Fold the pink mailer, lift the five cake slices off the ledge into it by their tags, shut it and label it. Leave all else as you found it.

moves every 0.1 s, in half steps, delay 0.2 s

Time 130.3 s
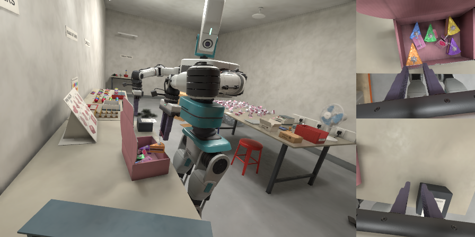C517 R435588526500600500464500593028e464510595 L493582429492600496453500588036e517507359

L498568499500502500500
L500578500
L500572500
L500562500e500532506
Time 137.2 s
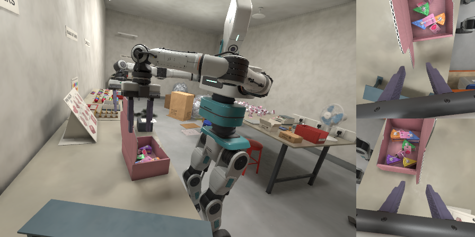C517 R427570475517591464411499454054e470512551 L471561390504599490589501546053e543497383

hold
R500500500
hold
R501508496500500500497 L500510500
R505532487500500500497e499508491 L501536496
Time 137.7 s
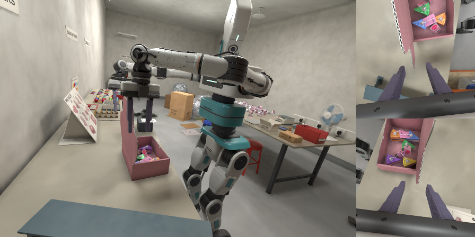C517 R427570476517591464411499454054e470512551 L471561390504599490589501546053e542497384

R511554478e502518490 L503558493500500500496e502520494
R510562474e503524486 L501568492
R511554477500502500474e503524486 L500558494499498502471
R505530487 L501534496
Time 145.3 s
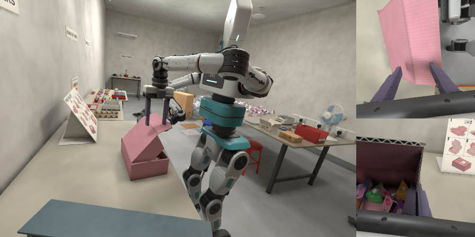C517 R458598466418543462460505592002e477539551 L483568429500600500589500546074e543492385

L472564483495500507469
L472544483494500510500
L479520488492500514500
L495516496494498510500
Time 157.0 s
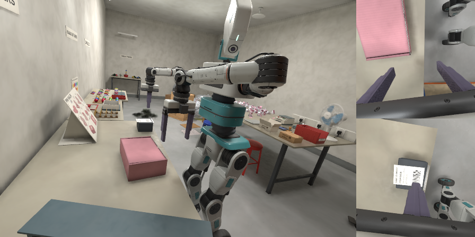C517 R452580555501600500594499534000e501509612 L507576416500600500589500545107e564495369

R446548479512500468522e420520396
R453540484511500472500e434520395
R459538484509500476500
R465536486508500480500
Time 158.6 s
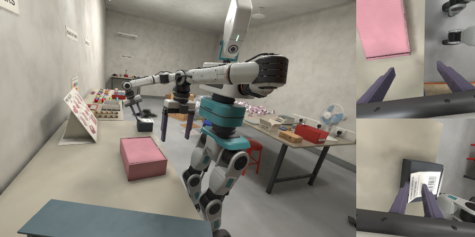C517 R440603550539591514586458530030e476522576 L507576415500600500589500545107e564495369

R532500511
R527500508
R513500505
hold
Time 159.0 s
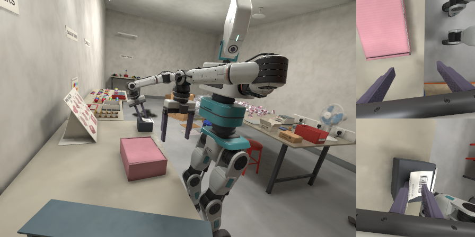C517 R447603552539591514586458530030e479521584 L507576415500600500589500545107e564495369

hold
hold
R491490496500500500489
R481482493500500500469
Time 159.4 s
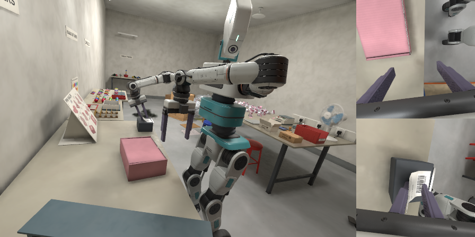C517 R448603553540591514586458530030e480521585 L507576415500600500589500546107e564495369

R478490491
R481504495
R489506496
R496502499
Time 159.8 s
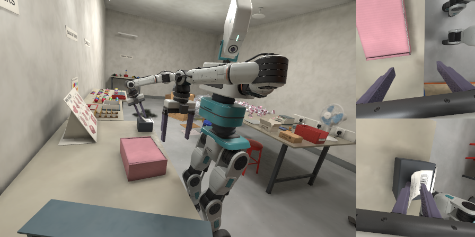C517 R444601551540591514585458530014e478520583 L507576415500600500589500545107e564495369

hold
R500500500499500504500e503490510
R507490503493500517500
R517480507490500531500
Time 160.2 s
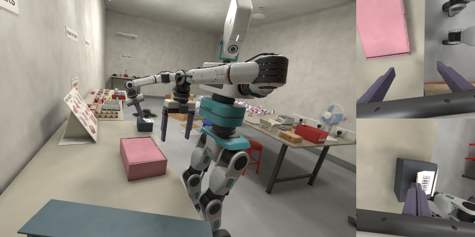C517 R443601551540591514585458530001e478521581 L507576415500600500589500545107e564495369

R526476510488500536500
R527478513486500535500
R530480512486500535500
R531482510488500532500
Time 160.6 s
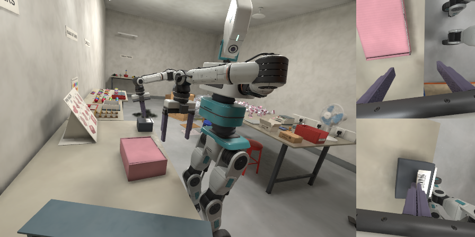C517 R447597553518598507592480533000e486516596 L507576416500600500589500545107e564495369

R519488505493500519500
R506496500
hold
R500500500499500497500
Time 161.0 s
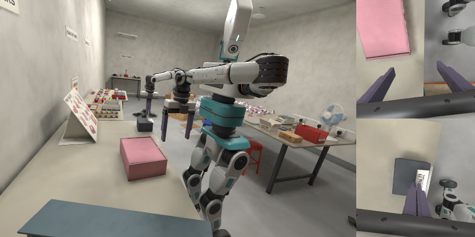C517 R452593554499600500594501534000e500512611 L507576416500600500589500546107e564495369

hold
R500500500
R500496500 L501500498
R500464500 L507496483
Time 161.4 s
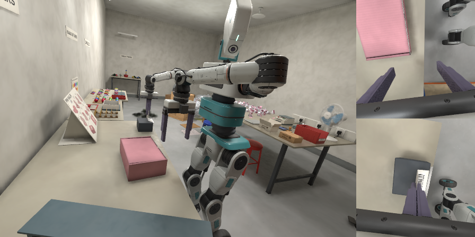C517 R452593554500600500594500534000e500512611 L507576416500600500589500545107e564495369

R503432499 L514490469
R507428483501500498500 L519488462
R510442463 L519488462
R514464426502498494500 L519490462e536492490
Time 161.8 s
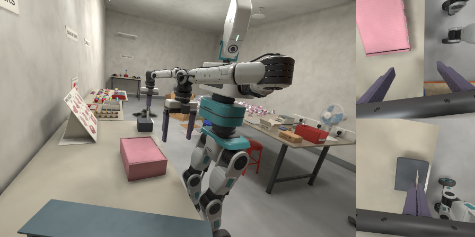C517 R453584554500600500594500533000e501511612 L509575411500600500589500546107e568495368

R519480396503496493500e431500434 L518490466e533494492
R521486381505496493500e426498420 L511494478
R521484379503496493500e429496408
R523484380503496493500e436498404
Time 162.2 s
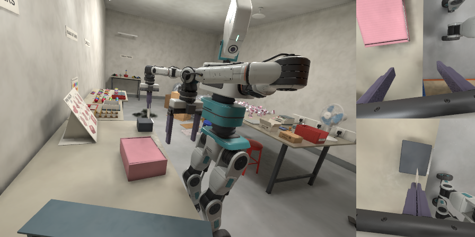C517 R456576536504600502593496535000e491510603 L512573403500600500589500546107e576494365

R522482382503496493500
R522482382503496493500
R522484382500496494500
R521494381500496494500 L500500500
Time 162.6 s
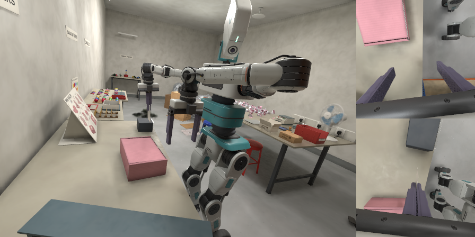C517 R461572510510599505592489538000e477510581 L513573403500600500589500545107e577495365

R521502381502496494500
R522512382502496494500
R522520382500498494500e504508379
R522528384500498494500e515508379
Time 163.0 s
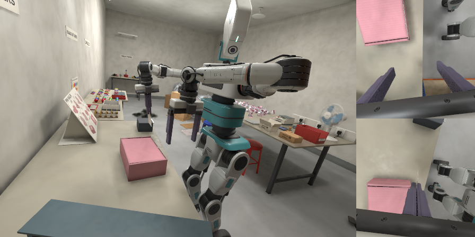C517 R465571483515599508590484540000e470510555 L513573403500600500589500545107e577495365

R520532383502496494500e529510376
R519532385502496494500e542514375
R518528393500496496500e552510379
R511518433
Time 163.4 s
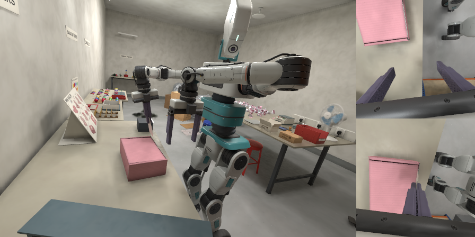C517 R470577458520597511588477542000e474512527 L513573403500600500589500546107e577494365

R503508475
R496502499499500502500
hold
hold
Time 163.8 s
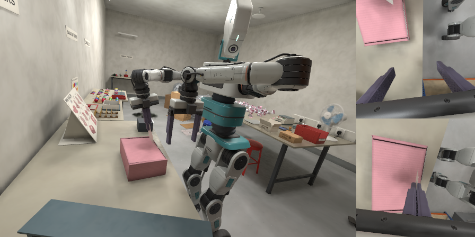C517 R473580446522597511587476543000e482513510 L513573403500600500589500545107e577494365

hold
hold
hold
R498500499
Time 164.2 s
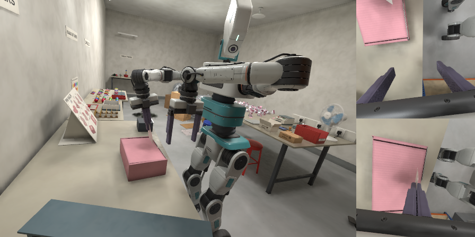C517 R473580446521597511587476543000e482513510 L513573403500600500589500545107e577494365

hold
hold
R493522497
R483544493
R471546486497500503500
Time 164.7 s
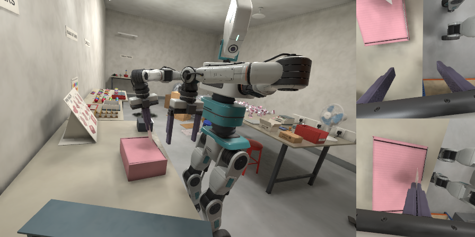C517 R472580446521597511587476543000e482513510 L513573403500600500589500545107e577494365

R460534480494500509500
R460540480495500513500
R462542481492500516500
R470544484491500518500
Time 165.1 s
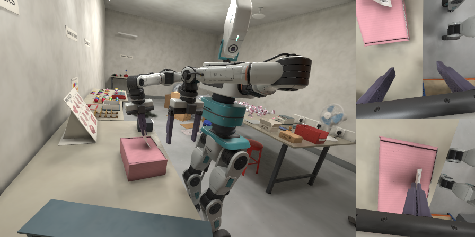C517 R466589443519598509588479543000e485517505 L513573403500600500589500546107e577494365

R478542489491500518500
R488548493492500516500
R498554499496500511512
R500530500497500507500
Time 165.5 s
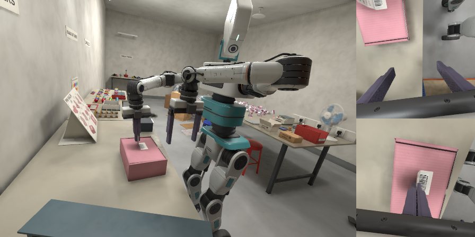C517 R459595439506600502590494544001e485519506 L513572403500600500589500545107e577494365

R502508501
hold
hold
hold
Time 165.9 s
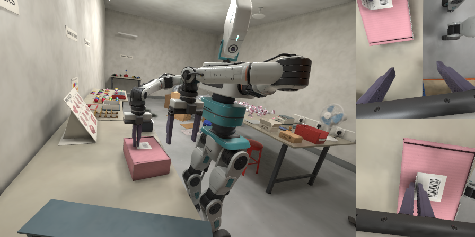C517 R458603439500600500590500544012e484523509 L513573403500600500589500545107e577494365

R498494499
R484470492
R471448486
R478460489
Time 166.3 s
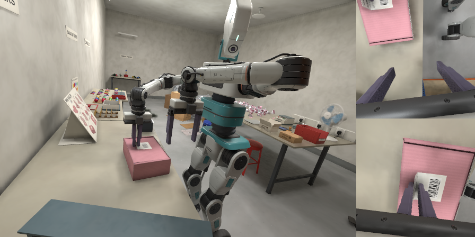C517 R458602439500600500590500544012e484523509 L513573403500600500589500545107e577494365

R493486495
hold
hold
hold
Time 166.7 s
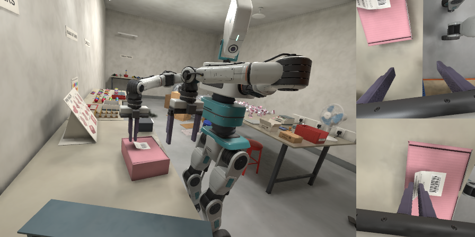C517 R454595437500600500590500544012e485519505 L513573403500600500589500546107e577494365

hold
hold
R500502500
hold
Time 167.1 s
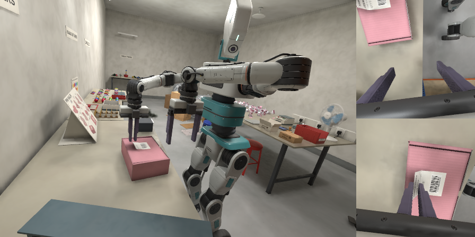C517 R454595437500600500590500544012e485519505 L513573403500600500589500545107e577494365

hold
hold
R502512501500496500500 L467528530516500508467
R506522502500494500500e498502499 L435556561532500517460
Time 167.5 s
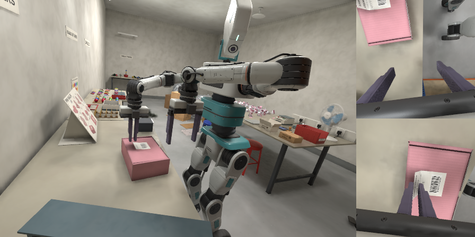C517 R454595437500600500590500544012e486519505 L513573403500600500589500545107e577494365

R505528504e497504503 L425566572538498519460
R505524504e498512506 L424562573540498520460
R507526505 L424560573539500522460
R505524504500500500487 L427560570537500521460
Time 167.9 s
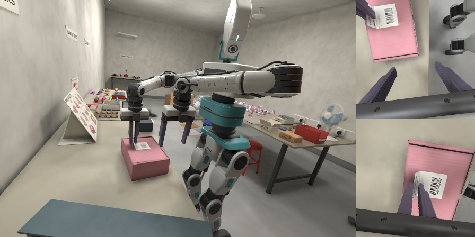C517 R455599437500600500589500546012e485520505 L502582413491598519589500546089e572501366

R504514501 L446562556526500515460
R502504501 L465560540513500510460
L482548525506498507472e480526512
R500500500 L494534510
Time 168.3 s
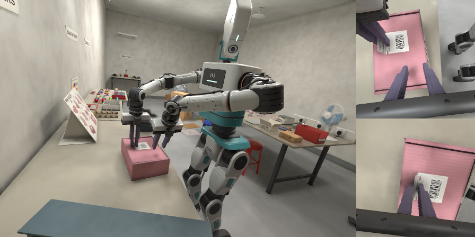C517 R456603438500600500589500546012e485522506 L487596428479588542589499546028e566514368

L499518502
L500506500500500500500
hold
hold
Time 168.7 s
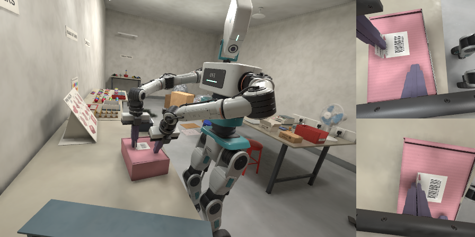C517 R456603438500600500589500546000e485522506 L485603431476586544589500546000e563518370

hold
hold
R500498500
R502494501
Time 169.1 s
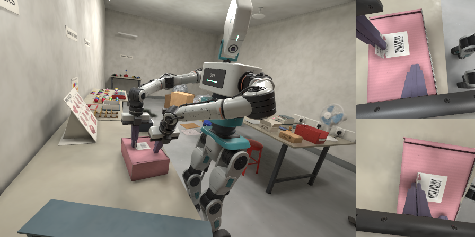C517 R456603438500600500589500546000e485522506 L485603431477586545589500546000e563518370

R502490501
R502488501
R504490501
R504490501
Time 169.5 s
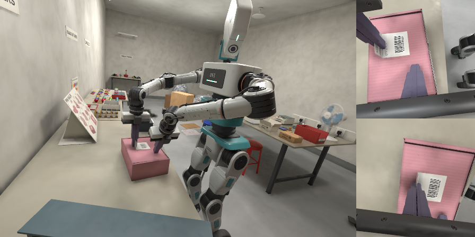C517 R456602438500600500589500546000e485522507 L485603431477586545589500546000e563518370

R504490501
R504492501
R502496501
hold
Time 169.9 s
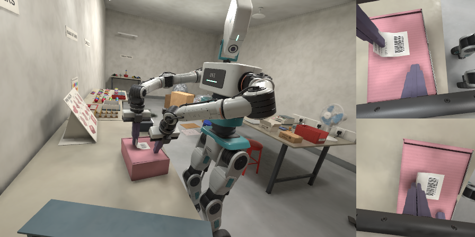C517 R457600439500600500589500546000e484521508 L485603431477586545589500546000e563518370

hold
R509490506
R518480509
R523480511
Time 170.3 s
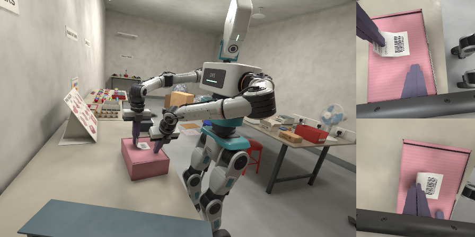C517 R457599439500600500589500546000e483520509 L485603431477586545589500546000e563518370

R523486511 L500506500
R523488511
R522488511
R517486511
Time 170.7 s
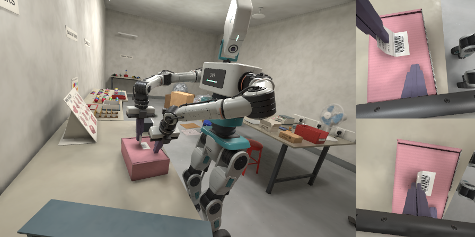C517 R462595441500600500589500546000e480518514 L485603431477586545589500546000e563518370

R512486509
R507492505
R502498501e498490499
hold
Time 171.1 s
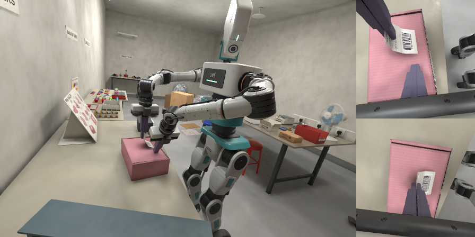C517 R466592443500600500589500546000e478517517 L485603431477586545589500546000e563518370

hold
R500510500
R500520500
R494524498
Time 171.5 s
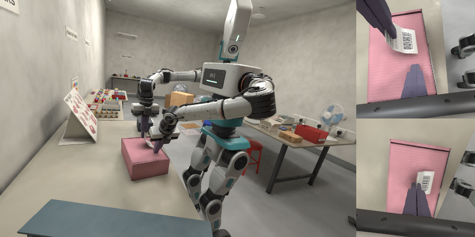C517 R466591444500600500589500546000e478516517 L485603431477586545589500546000e563518370

R491520494
R493510495
hold
R497500501
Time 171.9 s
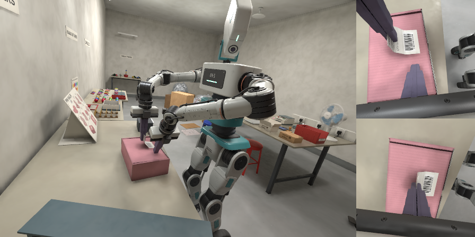C517 R466596443500600500589500546000e479518516 L485603431477586545589500546000e563518370

hold
R498502499
R493510495
R490518494
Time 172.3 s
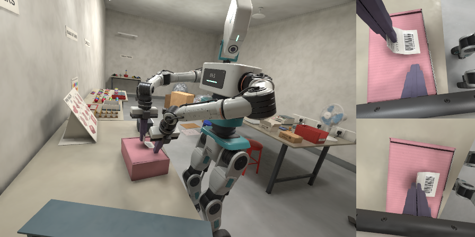C517 R465596443500600500589500546000e479519516 L485603431477586545589500546000e563518370

R489522496
R491524496
R493524495
R495520496500500500513
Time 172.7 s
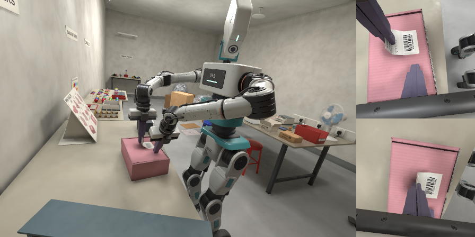C517 R463599442500600500589500546000e480520515 L485603431477586545589500546000e563518370

R498512499
hold
hold
hold
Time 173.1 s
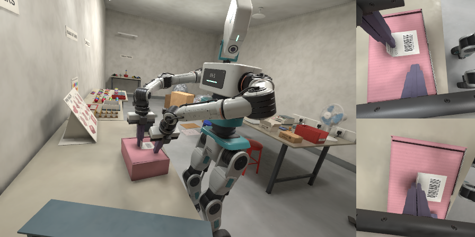C517 R463603442500600500589500546001e481522513 L485603431477586545589500546000e563518370

hold
R494496498
R477470489
R461448478
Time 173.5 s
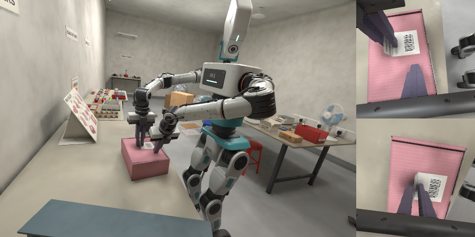C517 R463603442500600500589500546013e481522513 L485603431477586545589500546000e563518370

R470460484 L504506501
hold
R498500499
hold
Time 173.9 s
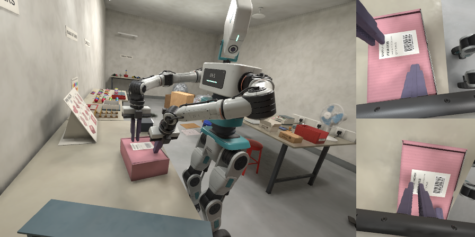C517 R457595439501600500589499546013e483519508 L484603431476586545589501546000e563518370

R500504500
R504524501500498500500
R506544502500496500500
R504544501
R500532500
